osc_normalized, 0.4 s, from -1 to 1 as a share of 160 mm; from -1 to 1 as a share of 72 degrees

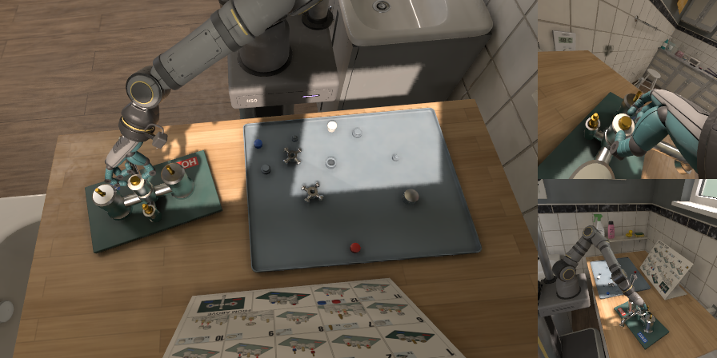R 432 -297 948, 35 10 -93, 26 -97 0, 20, tips 14 16 91, 14 60 92, 5 37 56. Base. Camera 747 -16 1600, -42 0 -91, 7 100 -3

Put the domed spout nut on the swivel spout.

[0.000, 0.000, 0.000, 0.000, 0.000, 0.000, 0.34, -0.007, -0.017, -0.001, -0.007, 0.029, 0.000, 0.000, -0.002, 0.035, 0.000, 0.000, 0.000]
